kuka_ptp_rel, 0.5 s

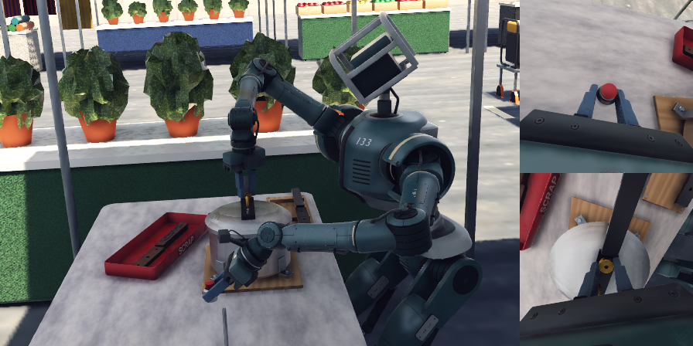R joints 132 25 -119 105 -55 75 142, 407 -88 201, -1 0 -100, -97 -23 1, 24. L joints 80 57 -91 102 -123 39 36, 597 220 80, 68 -30 -67, -40 -92 0, 31. Torso joints 260. Base. Camera 888 1583 793, -28 -91 -30, -95 31 -5

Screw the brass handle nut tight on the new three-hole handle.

R: PTP_REL {A1 -3.13, A2 1.54, A3 4.05, A4 0.26, A5 -3.18, A6 2.63, A7 -20.17}
R: GRIP(34.3)
L: PTP_REL {A1 -0.01, A2 0.06, A3 0.00, A4 0.05, A5 -0.02, A6 -0.02, A7 0.01}
L: GRIP(0.1)
